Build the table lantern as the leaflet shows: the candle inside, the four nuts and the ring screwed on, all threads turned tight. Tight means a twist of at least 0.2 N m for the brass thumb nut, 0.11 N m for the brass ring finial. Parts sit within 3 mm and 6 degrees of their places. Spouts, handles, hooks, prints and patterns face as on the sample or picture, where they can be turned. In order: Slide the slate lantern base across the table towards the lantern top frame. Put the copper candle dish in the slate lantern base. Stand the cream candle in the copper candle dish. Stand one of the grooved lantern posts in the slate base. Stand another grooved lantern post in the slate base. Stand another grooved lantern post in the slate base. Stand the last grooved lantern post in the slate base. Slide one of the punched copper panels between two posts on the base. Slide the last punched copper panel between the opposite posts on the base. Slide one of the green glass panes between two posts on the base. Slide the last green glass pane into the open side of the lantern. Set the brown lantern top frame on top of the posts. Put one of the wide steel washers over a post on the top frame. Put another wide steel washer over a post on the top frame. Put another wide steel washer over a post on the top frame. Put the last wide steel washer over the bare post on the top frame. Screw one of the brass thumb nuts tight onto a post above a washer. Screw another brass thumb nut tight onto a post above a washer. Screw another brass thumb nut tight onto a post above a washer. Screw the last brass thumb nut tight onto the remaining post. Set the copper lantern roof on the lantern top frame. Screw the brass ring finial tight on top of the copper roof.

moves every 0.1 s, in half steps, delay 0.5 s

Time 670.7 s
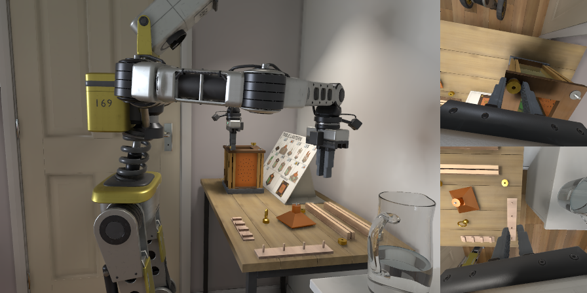C508 R575551456500600500542500409016e524496405 L518555596500600500489500599034e450487616

L500500500500394500500
L500500500500392500500
L500500500500392500500
L500500500500390500500
L500500500500390500500
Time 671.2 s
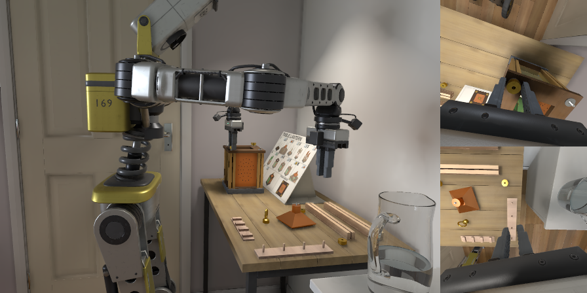C508 R575551456500600500542500409016e524496405 L518555596500600500465500594032e450487616

L500500500500392500500
L500500500500392500500
L500500500500390500500
L500500500500390500500
L500500500500390500500
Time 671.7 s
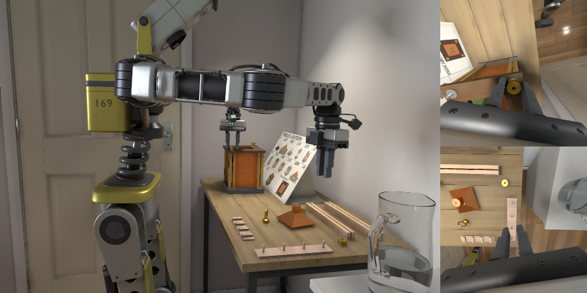C508 R575551456500600500542500409016e524496405 L518555596500600500400500506032e450487616

L500500500500392500500
Re498500501 L500500500500392500500e500508500
L500500500500390500500
L500500500500390500500
L500500500500392500500
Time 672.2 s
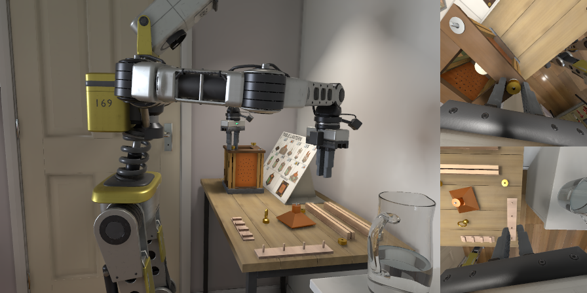C508 R575551456500600500542500409016e524496405 L518555596500600500445500417032e450487616

L500500500500392500500
L500500500500390500500
L500500500500390500500
L500500500500392500500
L500500500500392500500
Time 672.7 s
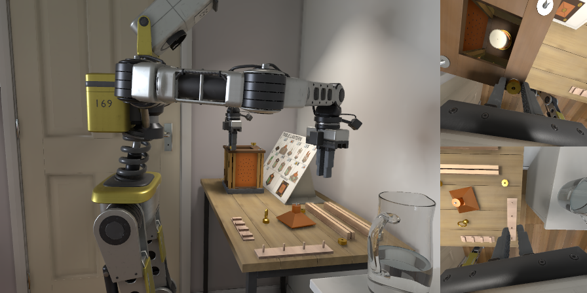C508 R575551456500600500542500409016e524496405 L518555596500600500535500406032e450488616

L500500500500390500500
L500500500500390500500
L500500500500392500500
L500500500500400500500
L500500500500436500500
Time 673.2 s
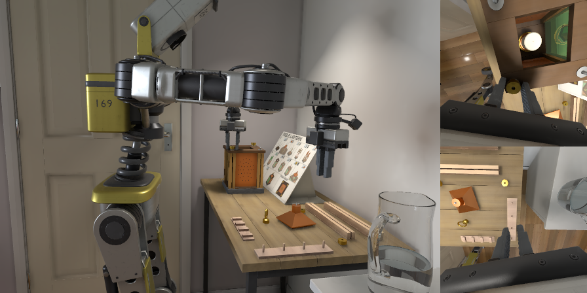C508 R575551456500600500542500409016e524496405 L518555596500600500600500493032e450487616

hold
hold
hold
hold
hold
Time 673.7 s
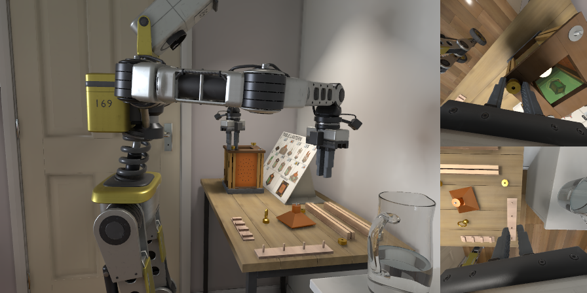C508 R575551456500600500542500409016e524496405 L518555596500600500570500572032e450487616

L500496500
hold
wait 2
L500500500500500500481
hold
hold
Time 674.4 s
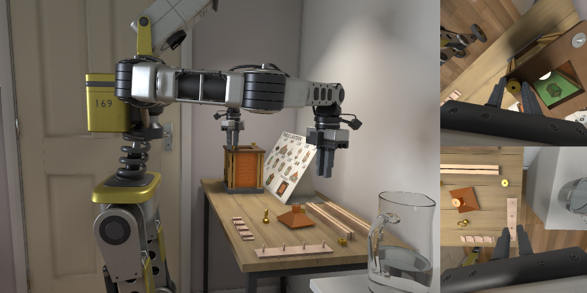C508 R575551456500600500542500409016e524496405 L518554596500600500567500574032e450487616

hold
L500500500500524500500
L500500500500568500500
L500500500500600500500
L500500500500608500500
L500500500500608500500
